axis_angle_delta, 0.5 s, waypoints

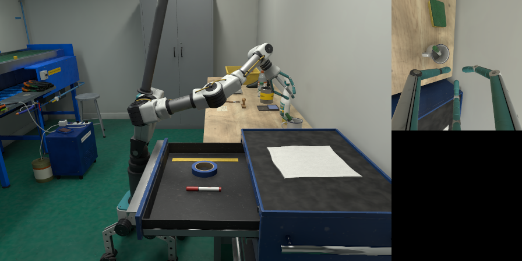R 859 77 229, 66 8 -75, 72 -36 60, 35, tips 0 -25 199, 21 11 199, -21 11 199. Base. Camera 631 -1592 646, -16 92 -35, 99 17 -2

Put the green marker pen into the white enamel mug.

position: -0.8 -0.1 1.4; rotation: 0.12 0.16 0.98 0.6; gripper: 3.6; thumb: 0.0 -0.1 0.0; index: 0.1 0.1 0.1; middle: -0.1 0.1 0.1
base: 0.0 0.0 0.0
